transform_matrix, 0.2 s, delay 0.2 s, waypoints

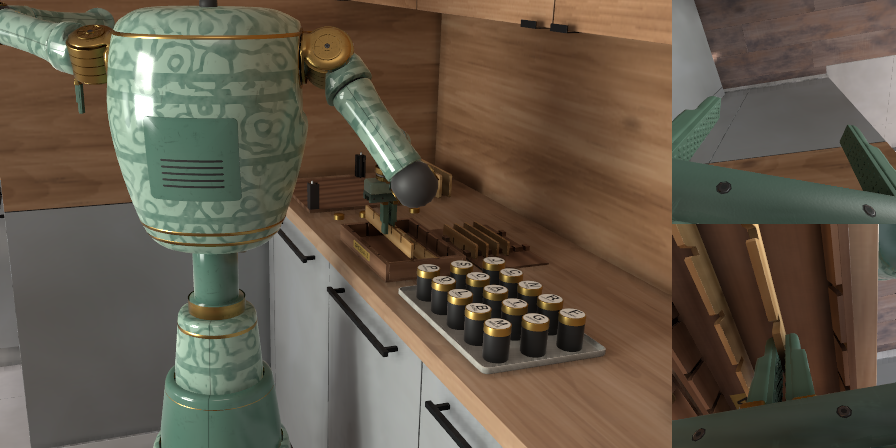R 200 -372 73, 2 0 -100, -37 93 -1, 5. L 425 369 303, 0 0 -100, 0 100 0, 110. Base. Camera -1687 -367 674, 95 6 -30, 7 -100 1
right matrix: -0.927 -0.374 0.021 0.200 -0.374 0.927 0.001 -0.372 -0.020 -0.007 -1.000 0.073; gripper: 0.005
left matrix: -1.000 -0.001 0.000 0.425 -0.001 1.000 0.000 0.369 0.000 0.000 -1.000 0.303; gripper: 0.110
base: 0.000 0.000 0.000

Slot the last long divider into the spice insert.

right matrix: -0.927 -0.375 0.008 0.198 -0.375 0.927 -0.007 -0.373 -0.005 -0.009 -1.000 0.064; gripper: 0.000
left matrix: -1.000 -0.001 0.000 0.425 -0.001 1.000 0.000 0.369 0.000 0.000 -1.000 0.304
